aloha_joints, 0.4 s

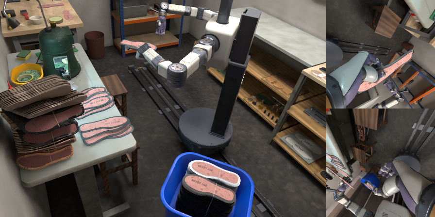R joints 77 47 -72 82 -47 82 -86, 534 -115 920, -41 91 2, 12 7 -99, 47, tips 15 15 125, 21 78 125, 4 78 125, -13 78 122, -27 80 109. L joints 85 87 -89 123 -63 33 -48, 503 230 933, 46 -88 8, -21 -2 98, 0, tips 16 -39 125, 21 -55 126, 4 -52 126, -12 -48 122, -27 -50 109. Torso joints 538. Base. Camera -236 1547 1706, 29 -70 -65, -90 -43 6
[1.489, 1.520, -1.558, 2.146, -1.102, 0.582, -0.840, 0.00, 0.016, -0.039, 0.125, 0.021, -0.055, 0.126, 0.004, -0.052, 0.126, -0.012, -0.048, 0.122, -0.027, -0.050, 0.109, 1.337, 0.824, -1.265, 1.430, -0.828, 1.432, -1.505, 0.49, 0.015, 0.015, 0.125, 0.021, 0.078, 0.125, 0.004, 0.078, 0.125, -0.013, 0.078, 0.122, -0.027, 0.080, 0.109, 0.538, 0.000, 0.000, 0.000]

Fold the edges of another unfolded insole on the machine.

[1.459, 1.643, -1.510, 2.087, -1.419, 0.534, -0.425, 0.00, 0.015, -0.052, 0.121, 0.020, -0.048, 0.123, 0.005, -0.048, 0.124, -0.012, -0.046, 0.121, -0.027, -0.050, 0.109, 1.338, 0.824, -1.265, 1.430, -0.829, 1.432, -1.505, 0.49, 0.016, 0.015, 0.125, 0.021, 0.078, 0.126, 0.004, 0.078, 0.125, -0.013, 0.079, 0.121, -0.027, 0.081, 0.109, 0.538, 0.000, 0.000, 0.000]
